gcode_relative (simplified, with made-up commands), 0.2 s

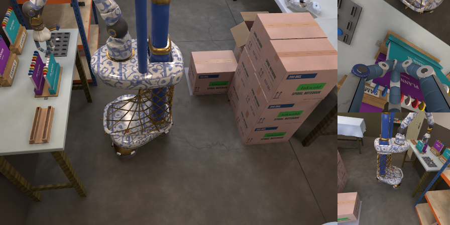R 449 -14 925, -1 -1 -100, -1 100 -1, 0, tips 0 -8 145, 5 6 144, -5 6 144. Base. Camera -20 1178 1915, -12 -58 -80, -99 12 6

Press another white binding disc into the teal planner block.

G91 G1 X1.1 Y-1.3 Z0.6 A0.0 B0.0 C0.0 S37.9
